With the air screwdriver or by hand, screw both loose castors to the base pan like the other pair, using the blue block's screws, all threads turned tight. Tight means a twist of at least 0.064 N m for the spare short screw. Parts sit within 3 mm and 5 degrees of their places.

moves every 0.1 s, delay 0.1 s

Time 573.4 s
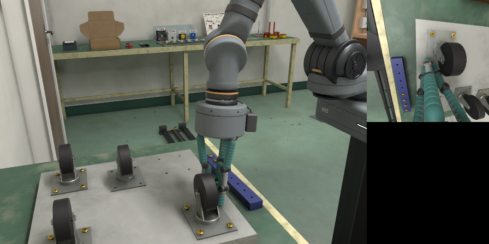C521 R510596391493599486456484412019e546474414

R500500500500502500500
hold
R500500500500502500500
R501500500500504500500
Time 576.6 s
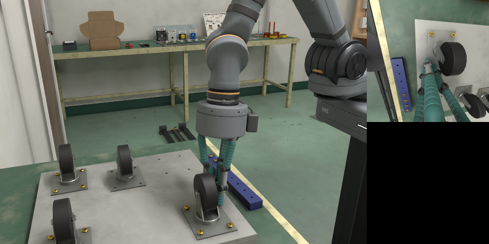C521 R510596391492599486454484413014e546474414

R503500498500538500500
R503500497500546499500
R503500496499547499500
R502501496499547499500
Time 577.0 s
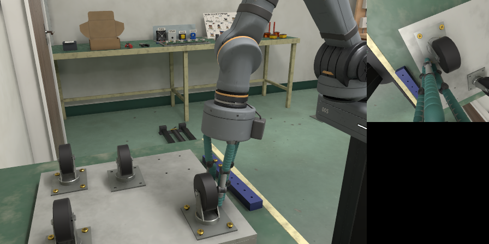C521 R511596390487599492419484444014e551474409

R502500496499544499500
R501500497499528500500
R501500499499507500510
R501500501499484500505
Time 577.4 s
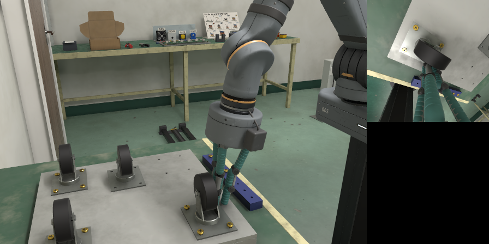C521 R511596389484599501401484498014e556476402

R501500503499466499500
R499500504499456499500
R497500504499451500500e485498520
R496500503499449500500
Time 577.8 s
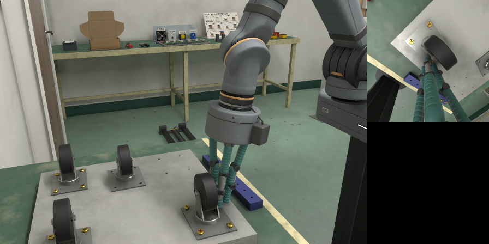C521 R512596390486599494411485458019e552474407

R496500502500450500500
R497500501500467499500
R499500500499489500480
hold
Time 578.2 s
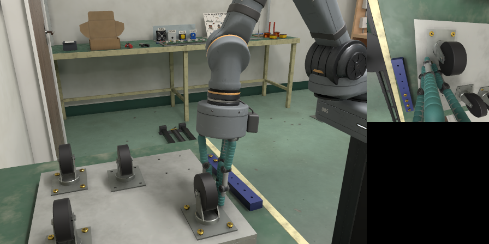C521 R510596391493599487455485412019e546475414

R500500500500501500500
hold
R501500500500502500500
hold
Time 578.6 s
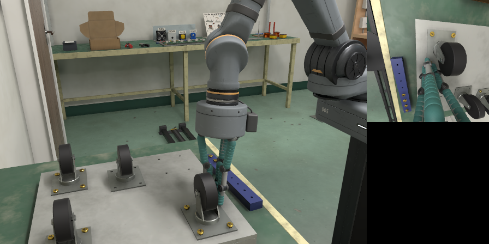C521 R510596391493599486456484412015e546475414

R501500500500504500500
R502500499500519499500
R503500498500537499500
R503500497500546500500
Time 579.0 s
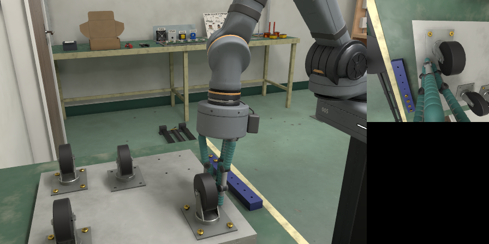C521 R510596391491599487444484419014e547474413

R503500496500547500500
R502500496499547499500
R502500495498545499500
R501500497498530500500
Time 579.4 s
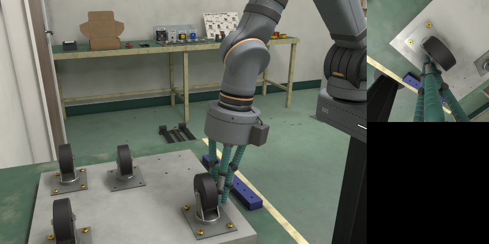C521 R511596390485599497405484474014e554475405

R501500498499511500510
R501500499499502499505
hold
hold
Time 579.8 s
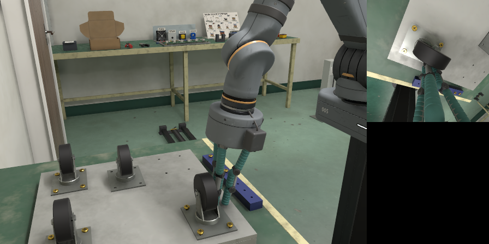C521 R512596389485599501401485500018e556476402

hold
hold
R500500502500480500500
R500500504500459500500
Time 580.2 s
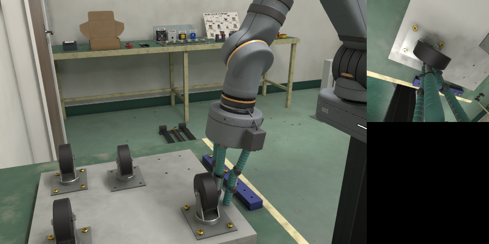C521 R512596389485599500401485500019e556476402

R498500505500451499500
R497500504500451499500e485499519
R497500503499451499500e485501517
R497500501499454500500
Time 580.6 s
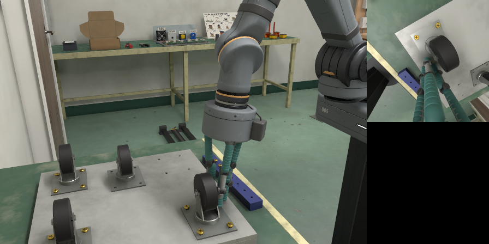C521 R511596391488599491423485438020e550474410

R498500501500471500500
R499501501500490500480
hold
R500500499500501500500
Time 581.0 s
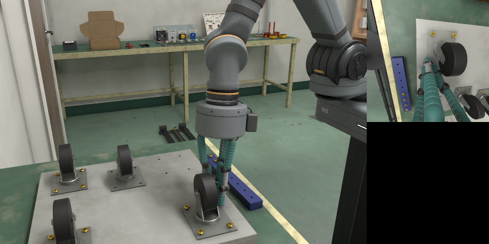C521 R510596391493599487456485411019e546475414

R500500499500502500500
R500500500500502500500
hold
R501500500500505500500
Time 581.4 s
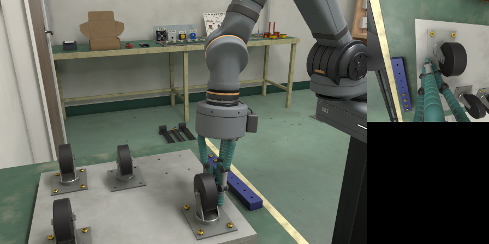C521 R510596391493599487455485412015e546475413

R502500499500522500500
R503500498500539500500
R503500497500546500500
R503500496499547499500
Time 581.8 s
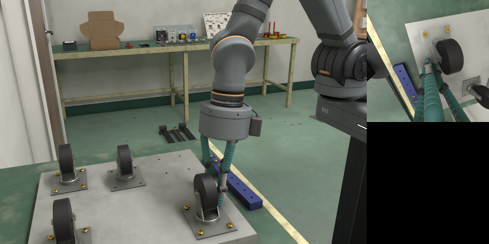C521 R511596391490599489436485425014e550474410

R502500495499547499500
R501500496499544500500
R501500497498527500500
R501500499498507500510
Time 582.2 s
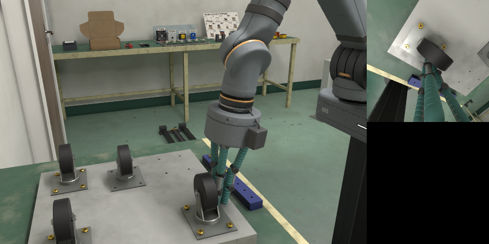C521 R511596389485599500402485491014e555476403

R501500501499484500505
R500499502500466500500
R499500504500455499500
R497500504499449499500
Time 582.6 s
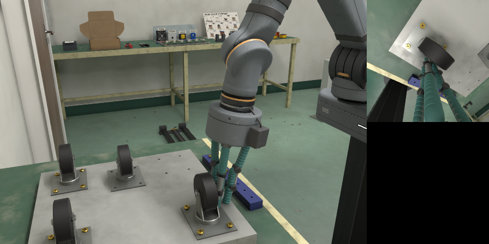C521 R512596389485599498403485482020e554475405

R495500503499447499500
R496500503499451500500
R498500501499470500500
R500500500500490500480
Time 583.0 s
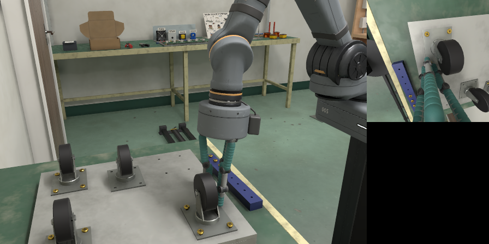C521 R510596391492599487448485416020e547474414

hold
R500500499500501500500
hold
R501500500500502500500
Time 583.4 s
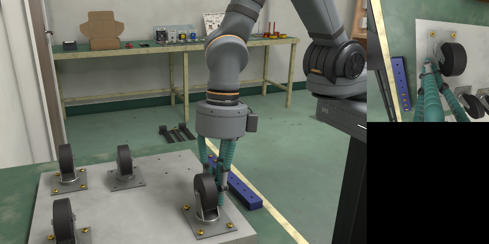C521 R510596391493599487456485412015e546475414

hold
R501500500500505499500
R502500499500521499500
R503500498500538500500
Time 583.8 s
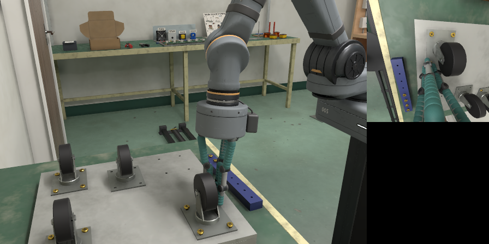C521 R510596391493599487452485413014e546475414

R503500497500546500500e517500481
R503500496499548500500
R502500496499548500500
R502500496499544499500
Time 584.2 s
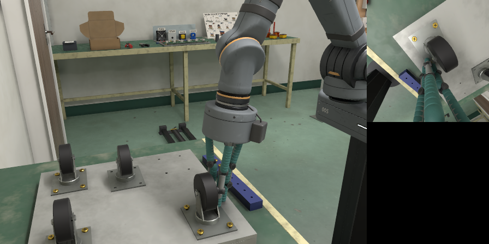C521 R511596390486599495410485459014e553475406

R501500497498528499500
R501500498498510500510
R501500499499502500505
hold
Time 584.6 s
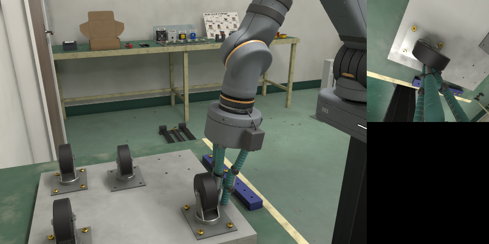C521 R511596389485599500401485500016e556476402

hold
hold
hold
R500500502500479500500
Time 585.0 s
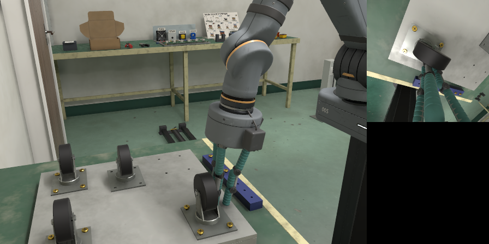C521 R512596389485599500401485500019e556476402

R500500504500458499500
R498500505500451499500
R497500504500451499500
R496500502500451500500
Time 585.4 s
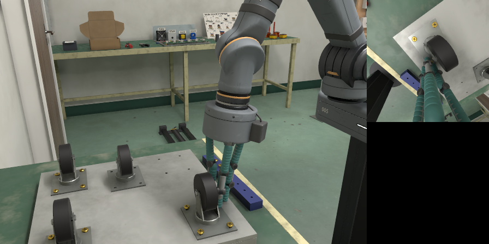C521 R511596390488599493417486446019e552474408

R497500502499454500500
R498500502499471499500
R499500501499490499480
R500500499500500500500
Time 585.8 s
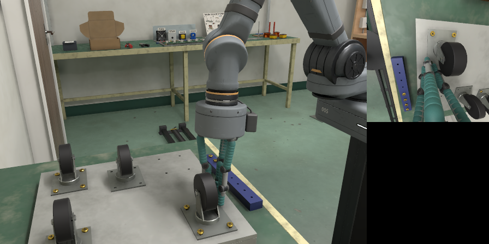C521 R510596391494599487456486411019e546475414

hold
R500500500500502500500
hold
R501500500500502500500
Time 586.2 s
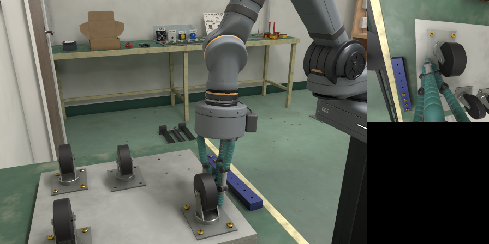C521 R510596391494599487455486412015e546475414

R501500500500505500500
R502500499500521500500
R503500498500538500500
R503500497500546500500
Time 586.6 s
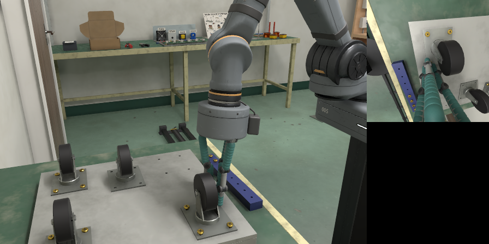C521 R510596391491599489436486424014e547474413

R503500496500548499500e516503481
R502500496499548499500e515505481
R502500496499544500500
R501500497499528500500
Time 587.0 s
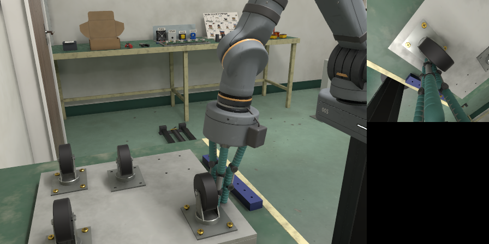C521 R511596389486599499402486484014e554476404

R501500499498507500510
R501500501498484500505
R501499502499466500500
R498500504500455500500
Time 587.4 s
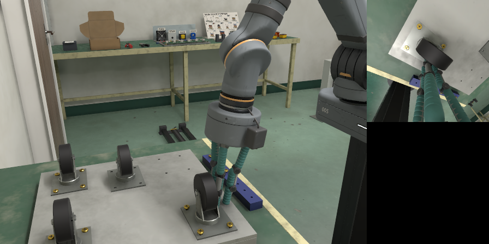C521 R512596389486599497403485482020e555476404

R496500504500449500500
R496500503500447499500
R497500503500451499500
R498500501499470499500
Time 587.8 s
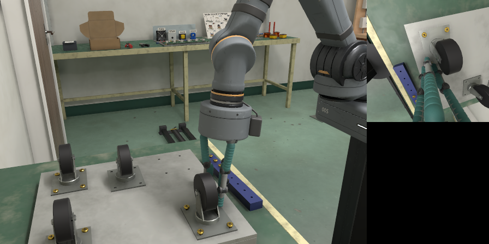C521 R510596391492599489441486420019e549474411

R499500500499490500480
hold
R501500500500502500500
hold
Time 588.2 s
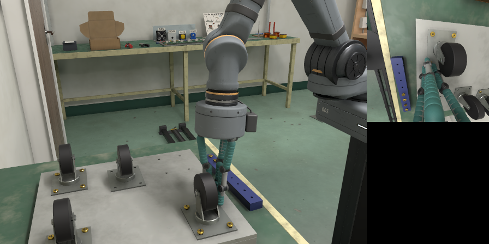C521 R510596391494599487456486411016e546475414

hold
R501500500500502500500
R501500500500505500500
R502500499500521500500
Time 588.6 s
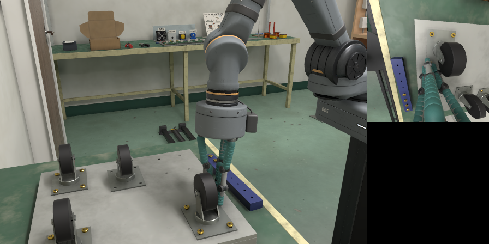C521 R510596391493599487453486413014e546475414

R503500498500538500500
R503500497500546500500
R503500496500548499500
R502500496499548499500
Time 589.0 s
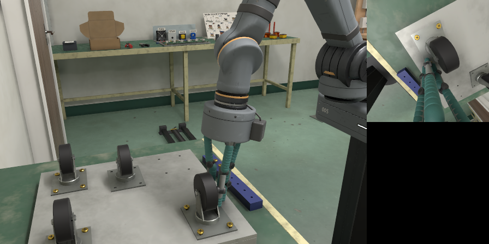C521 R511596390487599494414486451014e551474409

R502500496498544500500
R501500497498527500500
R501500498499510499510
R501500499499502499505
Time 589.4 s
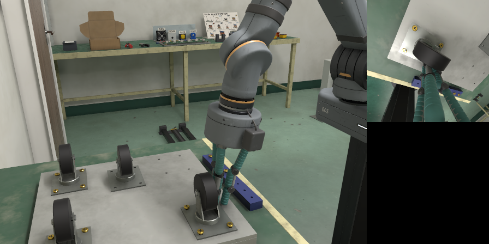C521 R511596389485599500401485499015e555476403

hold
hold
hold
hold
R500500502500479500500
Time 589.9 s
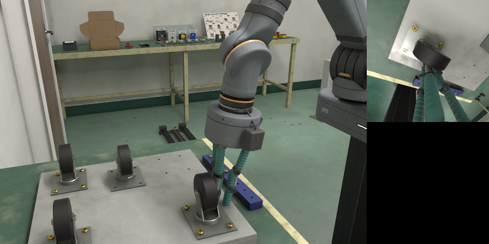C521 R512596389486599500401486500020e555476403

R500500504500459499500
R498500505500452499500e489497516
R497500504500451500500
R497500502500450500500
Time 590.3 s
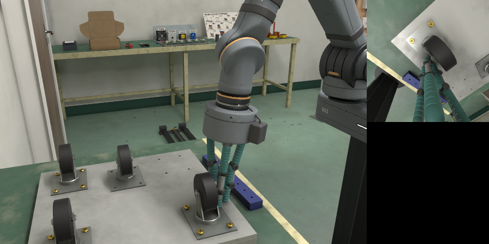C521 R511596390488599494412487454020e551475408

R496500502500454499500
R497500501499472499500
R499501500499490500480
R501500500500499500500
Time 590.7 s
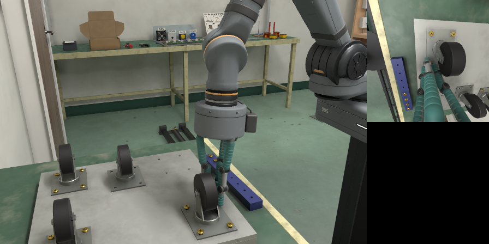C521 R510596391494599488455487412020e546475413

R501500500500502500500
R501500500500502500500
R501500500500502500500
hold
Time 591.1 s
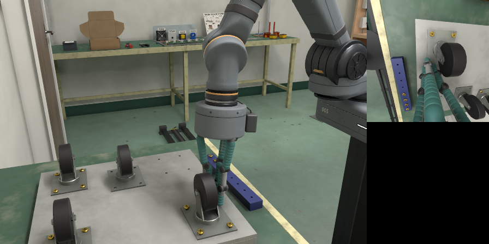C521 R510596391494599488455487412015e546475413

R501500500500505500500
R502500499500521500500
R503500498500538500500
R503500497500546500500
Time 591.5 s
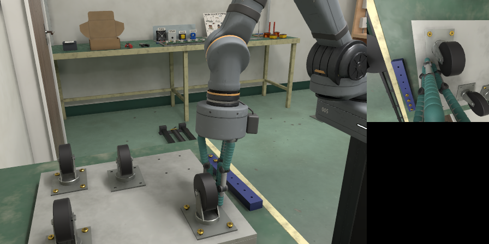C521 R510596391492599489442486419014e547475412

R503500497500547499500
R502500496499547499500
R502500496499545500500
R501500497499528500500
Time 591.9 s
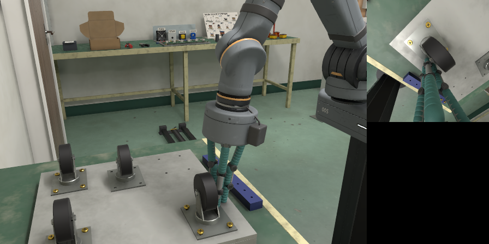C521 R511596390487599498404487475014e553475405

R501500499498507499510
R501500501499484499505
R500500503499466500500
R499500504499455500500
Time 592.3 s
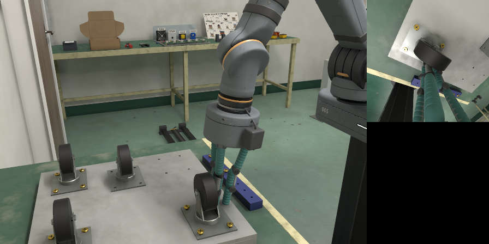C521 R512596389487599499402487489020e554476404

R496500504499449500500e488498517
R495500503500447500500e486501516
R496500502500451500500e485502515
R497500502500470500500
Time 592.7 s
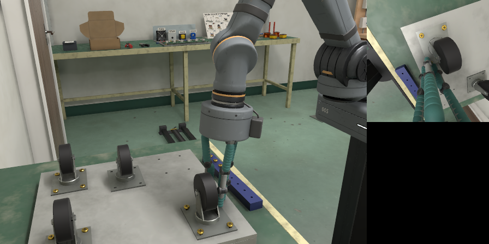C521 R511596391491599490434487426020e549475411

R499500500499490500480
hold
R501500500500501500500
R501500500500502500500
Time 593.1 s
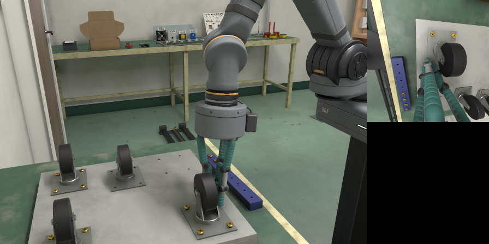C521 R510596391494599488456486411016e546475413

hold
R501500500500502499500
R501500500500505499500
R502500499500521500500
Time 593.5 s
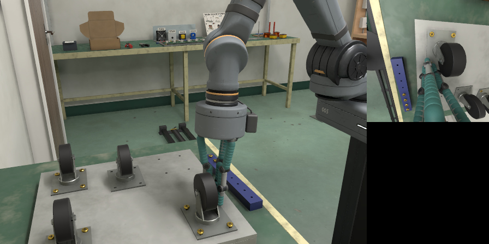C521 R510596391494599488454486412014e546475413

R503500498501538500500
R503500497500546500500
R503500497499548499500
R502500496499548499500
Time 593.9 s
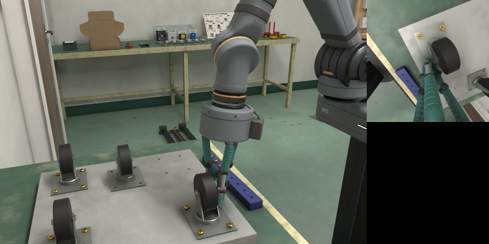C521 R511596390489599492424487436014e551475408

R502500496499544499500
R502500497499528500500
R501500499499510500510
R501500499499502500505
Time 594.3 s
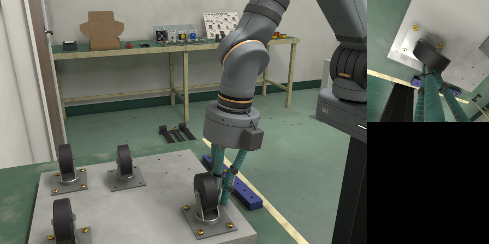C521 R511596389486599501401486498014e554476403

hold
R500500500
hold
hold
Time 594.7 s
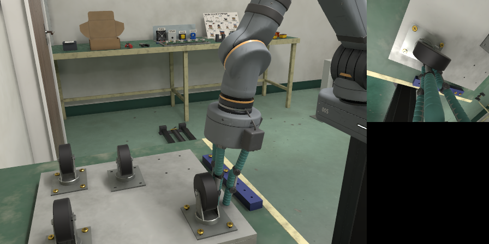C521 R512596389486599500401486500019e555476403

R500500502500479499500
R500500504500459499500
R498500504499452499500
R497500504500451499500
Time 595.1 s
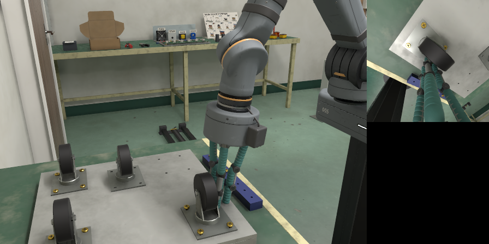C521 R512596390488599497405487470019e553475406

R497500503500451500500
R497500501499454500500
R498500501499471500500
R499500500500491500480
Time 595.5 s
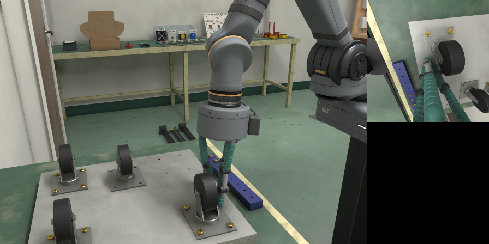C521 R510596391493599490448488415019e546475413

hold
hold
R500500500499502499500
hold
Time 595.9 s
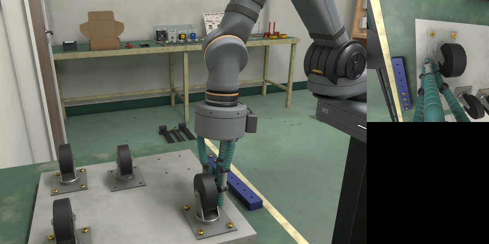C521 R510596391494599489455488411015e546475413

R501500500500502500500
R501500500501505500500
R502500500500520500500e508500491
R503500499500537500500
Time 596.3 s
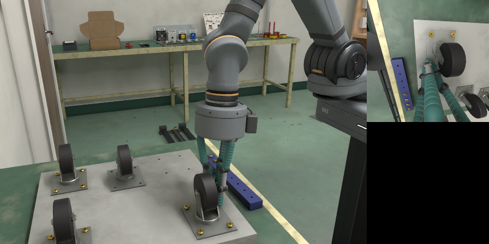C521 R510596391494599489451488414014e546475413

R504500498500545500500
R504500498500547499500
R504500497499547499500
R504500497499544499500
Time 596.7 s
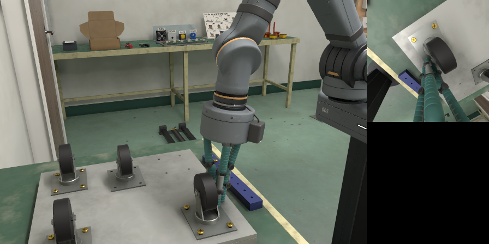C521 R510596390488599495410487458014e552475407

R504500498499528499500
R504500499499508499510
R504500501499484499505
R502499502500466499500
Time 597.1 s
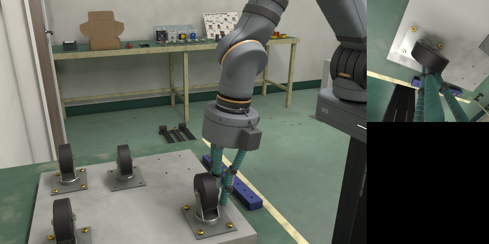C521 R511596389487599500401487498017e554476403

R498500504500455499500
R496500503499450500500
R497500503499448499500
R497500503500451499500
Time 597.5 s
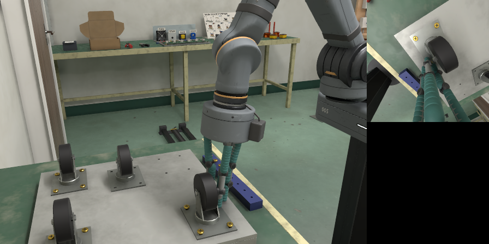C521 R511596390490599493420487441019e550475409

R497500501500470500500
R499501500499490500481
hold
R500500500500501500500
